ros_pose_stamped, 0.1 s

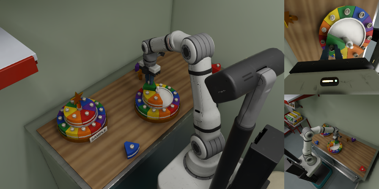R 525 -150 1055, 0 0 -100, -100 -1 0, 18. Base. Camera -180 646 1941, 51 -53 -68, -72 -69 0
pose: {position: {x: 0.5247, y: -0.1498, z: 1.0549}, orientation: {x: 0.709, y: -0.705, z: 0.000, w: 0.001}}
gripper: {position: 0.0180}
base: {forward: 0.0000, left: 0.0000, turn_left: 0.000}

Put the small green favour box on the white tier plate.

pose: {position: {x: 0.5220, y: -0.1493, z: 1.0427}, orientation: {x: 0.710, y: -0.704, z: 0.000, w: 0.000}}
gripper: {position: 0.0147}
